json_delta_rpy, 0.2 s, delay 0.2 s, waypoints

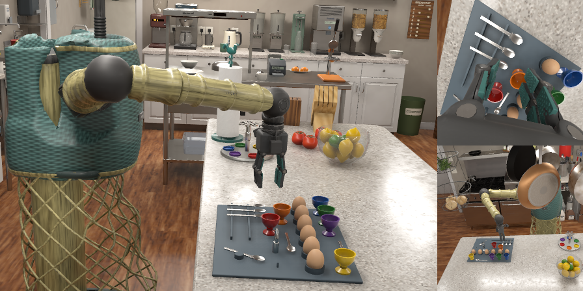R 697 -385 132, -1 1 -100, 94 33 0, 49. Base. Camera 750 -1898 665, -13 95 -28, 99 15 4

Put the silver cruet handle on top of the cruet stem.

{"arm": {"position": {"x": 5.2, "y": -51.8, "z": 2.4}, "rotation": {"roll": -0.5, "pitch": -0.4, "yaw": -3.0}, "grip": 0.39}, "base": {"forward": -0.1, "left": 0.0, "turn_left": 0.0}}
